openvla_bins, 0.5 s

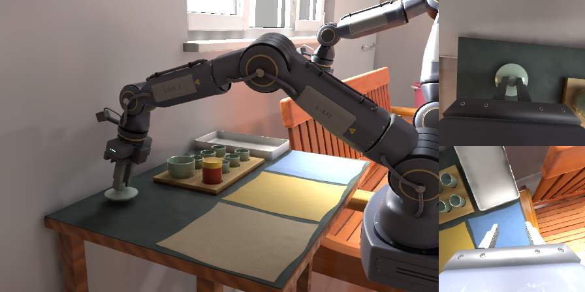R 290 -140 1374, -20 88 42, 69 -18 70, 58. L -237 90 1026, -27 88 40, 48 -23 84, 20. Base. Camera 411, 0 -96 -27

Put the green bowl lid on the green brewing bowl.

128 128 128 128 128 128 134 143 79 131 127 132 130 37 128 128 128
